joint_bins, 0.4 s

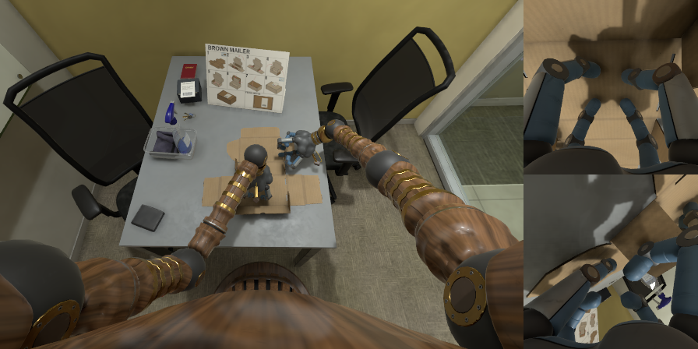R joints 22 47 -80 27 117 -64 -113, 726 -83 27, -4 77 -64, -3 64 77, 15, tips 0 0 179, 35 0 132, 0 34 132, -34 0 132. L joints -14 6 -11 88 1 -94 -18, 540 30 21, 0 0 -100, -72 69 0, 54, tips 0 36 179, 42 7 179, 0 -38 179, -37 -1 179. Torso joints 530. Base. Head 1 62. Camera 99 1 1005, 47 1 -89, 2 -100 0

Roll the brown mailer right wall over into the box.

128 128 128 129 128 128 129 20 128 128 128 128 128 128 128 128 128 128 128 128 128 128 128 128 128 128 128 73 128 130 127 123 122 127 127 130 127 128 130 128 128 128 128 128 128 128
